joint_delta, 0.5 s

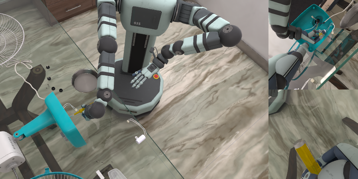R joints 92 -14 -18 26 22 -86 -64, 565 -231 60, -54 -73 -42, 28 31 -91, 0, tips 15 35 103, 14 42 104, 5 38 51, -9 36 47. L joints 121 33 44 144 15 49 -50, 386 36 101, 23 -18 -96, -74 60 -29, 24, tips 47 -87 62, 23 -122 80, 4 -126 89, -15 -121 82. Torso joints 638. Camera 1059 -27 1133, -51 3 -86, -13 99 11

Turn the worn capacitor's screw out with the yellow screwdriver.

R637557709719610719435500t502528484i506473482m500500501r500500500 L501498500500502500503500t500500501i500500500m500497496r500500500
